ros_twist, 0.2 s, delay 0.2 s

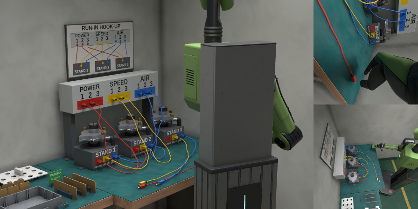R 475 -370 57, 32 -63 -71, 89 45 1, 9, tips 15 29 124, 15 64 126, 7 43 74, -10 40 66. Base. Camera -1448 896 733, 89 -40 -21, -41 -91 -1

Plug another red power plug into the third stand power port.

twist: {linear: {x: 0.005, y: -0.007, z: -0.043}, angular: {x: 0.13, y: 0.06, z: -0.12}}
gripper: {position: 0.009}
thumb: {thumb_x: 0.000, thumb_y: 0.000, thumb_z: 0.000}
index: {index_x: 0.000, index_y: 0.000, index_z: 0.000}
middle: {middle_x: 0.000, middle_y: 0.000, middle_z: 0.000}
ring: {ring_x: 0.000, ring_y: 0.000, ring_z: 0.000}
cmd_vel: {linear: {x: 0.000, y: 0.000}, angular: {z: 0.00}}
